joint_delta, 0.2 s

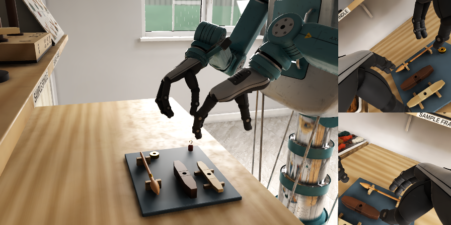R joints 25 8 -49 110 7 -76 61, 421 55 158, -2 43 -90, 100 6 0, 42, tips 15 18 124, 23 76 125, 6 75 125. L joints 28 51 -59 139 13 -84 78, 356 169 154, 1 -14 -99, -100 -8 0, 96, tips 15 12 123, 24 -105 124, 6 -106 125. Torso joints 399. Base. Camera 582 716 388, -18 -93 -33, -98 19 1

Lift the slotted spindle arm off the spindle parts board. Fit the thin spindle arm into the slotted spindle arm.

R515482488472502504501500t500500500i500500500m500500500 L500500500500500500500500t500500500i499500500
